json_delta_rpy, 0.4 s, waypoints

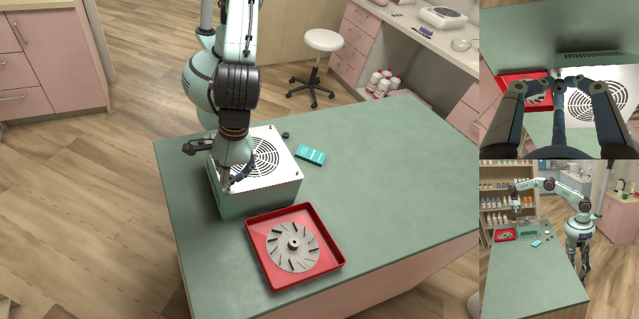R -253 -629 1031, -1 0 -100, 59 81 0, 19, tips 0 -17 146, 14 9 145, -17 9 146. Base. Camera -414 -1019 1560, 29 61 -74, 93 -35 7

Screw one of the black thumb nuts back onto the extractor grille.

{"arm": {"position": {"x": -2.0, "y": 0.1, "z": -20.6}, "rotation": {"roll": -0.1, "pitch": 0.0, "yaw": 0.0}, "grip": 0.03, "thumb": {"thumb_x": 0.0, "thumb_y": 10.3, "thumb_z": -5.0}, "index": {"index_x": -14.0, "index_y": -6.0, "index_z": -7.0}, "middle": {"middle_x": 15.5, "middle_y": -8.3, "middle_z": -8.3}}, "base": {"forward": -0.1, "left": 0.2, "turn_left": 0.0}}
